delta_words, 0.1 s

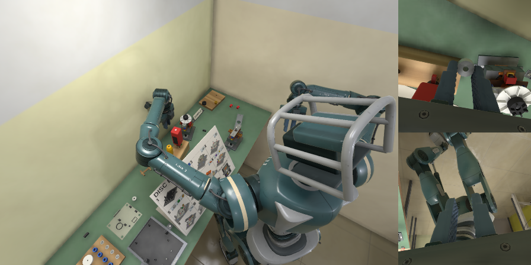R 440 763 589, -3 87 -50, 100 0 -5, 20. L -183 781 640, -3 100 2, 38 0 92, 20. Base. Camera 958, -1 80 60, 100 1 0

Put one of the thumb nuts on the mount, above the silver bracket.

R right 0 L right 27 up 42 near 2 ccw 7 close 20 B500500500
